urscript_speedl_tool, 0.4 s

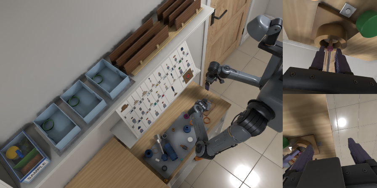R 277 1571 986, 0 100 0, 68 0 73, 94. L 224 1623 855, 29 78 55, -88 0 47, 29. Base. Camera 1694, -14 85 51, 99 16 0

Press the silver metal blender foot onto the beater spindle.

speedl(in_tool([0.000, 0.000, 0.000, 0.00, 0.00, 0.00]), a=5) # right
rq_move(0) # right
speedl(in_tool([0.083, 0.000, -0.073, 0.00, 0.00, 0.00]), a=5) # left
rq_move(177) # left
set_base([0.000, 0.000, 0.000])
